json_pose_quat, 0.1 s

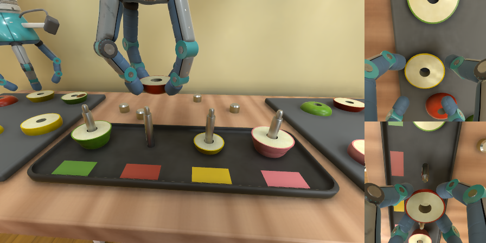R 354 21 104, -1 0 -100, 68 -73 0, 39, tips 0 -26 123, 25 0 123, 0 26 123, -26 0 123. L 529 316 54, 0 -1 -100, -75 -66 1, 60, tips 0 37 123, 37 0 123, 0 -36 123, -36 0 123. Base. Head -2 30. Camera 168 -3 154, 86 -3 -50, -3 -100 0
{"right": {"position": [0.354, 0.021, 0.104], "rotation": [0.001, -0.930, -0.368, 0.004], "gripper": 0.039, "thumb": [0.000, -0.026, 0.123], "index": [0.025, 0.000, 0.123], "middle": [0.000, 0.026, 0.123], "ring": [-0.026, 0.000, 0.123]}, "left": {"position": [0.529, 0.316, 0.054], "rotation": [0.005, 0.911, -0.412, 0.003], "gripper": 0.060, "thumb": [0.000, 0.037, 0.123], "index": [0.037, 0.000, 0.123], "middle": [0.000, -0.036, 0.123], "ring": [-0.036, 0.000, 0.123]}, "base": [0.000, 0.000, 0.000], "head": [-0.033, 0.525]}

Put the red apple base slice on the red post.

{"right": {"position": [0.355, 0.028, 0.102], "gripper": 0.024, "thumb": [0.000, -0.024, 0.122], "index": [0.021, -0.001, 0.122], "middle": [0.000, 0.023, 0.121], "ring": [-0.021, -0.001, 0.121]}, "left": {"thumb": [0.000, 0.036, 0.123], "middle": [0.000, -0.037, 0.123], "ring": [-0.037, 0.000, 0.123]}, "head": [-0.030, 0.524]}
